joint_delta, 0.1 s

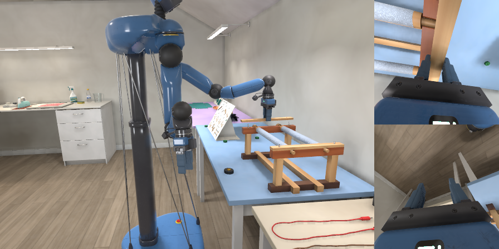R joints 83 -6 129 0 -111 -57, 122 -550 994, 3 -22 -98, 44 88 -18, 60. L joints -22 49 58 0 -107 24, 649 -16 1059, 0 0 -100, -3 100 0, 31. Torso joints 770. Base. Camera 87 -1409 1371, 5 97 -23, 100 -6 -3

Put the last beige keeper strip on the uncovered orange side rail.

L499502489502509498469 B500500500
